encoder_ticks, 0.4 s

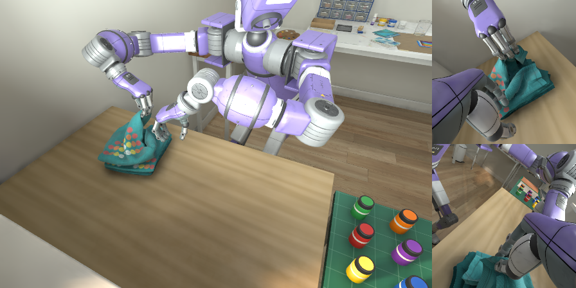R joints 122 53 -72 88 125 -90 -64, 501 -186 937, -2 5 -100, -25 97 5, 0, tips 14 33 124, 21 48 125, 5 49 127, -13 47 122. L joints 122 30 -75 102 87 -65 6, 523 -36 918, 1 -2 -100, -41 91 -3, 33, tips 15 -23 124, 21 -71 125, 4 -71 125, -13 -72 121. Torso joints 283. Base. Camera 897 420 1404, -58 -45 -67, -61 79 -1
3440,2652,1232,3051,3467,1023,1316,0,14,33,124,21,48,125,5,49,127,-13,47,122,3442,2393,1190,3207,3032,1308,2116,33,15,-23,124,21,-71,125,4,-71,125,-13,-72,121,283,0,0,2048

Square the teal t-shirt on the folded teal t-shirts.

3435,2673,1238,3073,3472,1022,1318,0,20,69,108,18,29,115,5,37,120,-13,48,122,3431,2332,1201,3069,3093,1287,1949,33,15,-23,124,21,-71,125,4,-70,125,-13,-72,121,283,0,0,2048
